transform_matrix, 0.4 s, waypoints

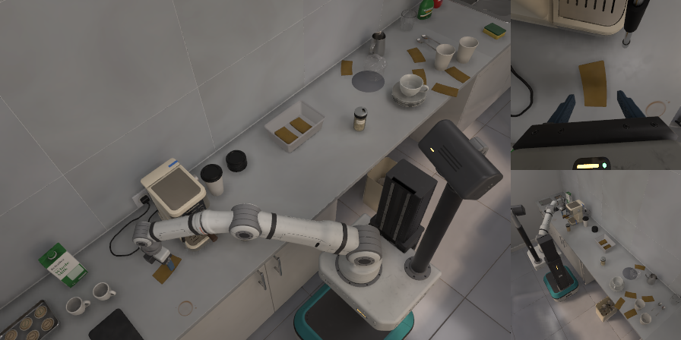R 575 -521 68, 0 0 -100, -26 96 0, 79. Base. Camera 647 333 1534, -33 -50 -80, -75 66 -11
matrix: -0.965 -0.264 -0.003 0.575 -0.264 0.965 0.003 -0.521 0.002 0.004 -1.000 0.068; gripper: 0.079
base: 0.000 0.000 0.000

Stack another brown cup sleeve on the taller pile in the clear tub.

matrix: -0.967 -0.256 0.003 0.576 -0.256 0.967 0.009 -0.525 -0.005 0.008 -1.000 0.017; gripper: 0.074
